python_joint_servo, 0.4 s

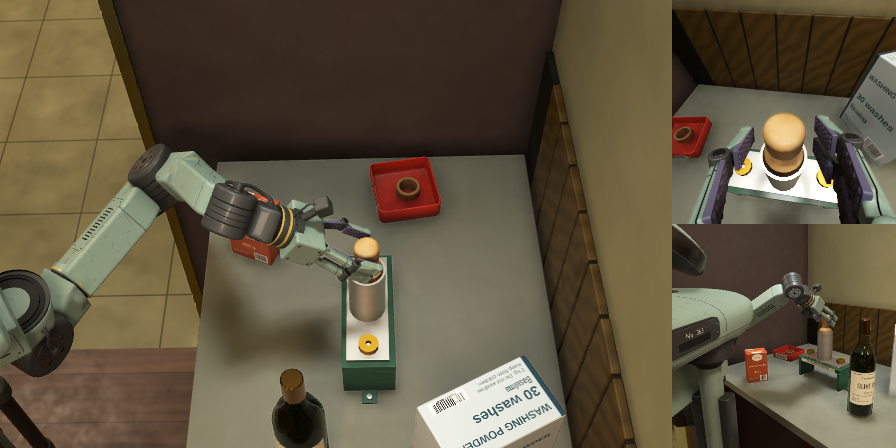R joints -25 98 51 110 114 94 -51, 744 -258 268, 72 -36 -60, -44 -90 0, 66. Torso joints 603. Base. Camera 300 -946 1442, 30 52 -80, 84 -55 -4
arm.servo_j([-0.442, 1.707, 0.893, 1.916, 1.997, 1.638, -0.898])
arm.gripper.move(0.066)
torso.move(0.603)
base.move(0.000, 0.000, 0.000)

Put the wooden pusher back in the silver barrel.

arm.servo_j([-0.510, 1.807, 0.777, 1.972, 1.841, 1.714, -0.949])
arm.gripper.move(0.090)
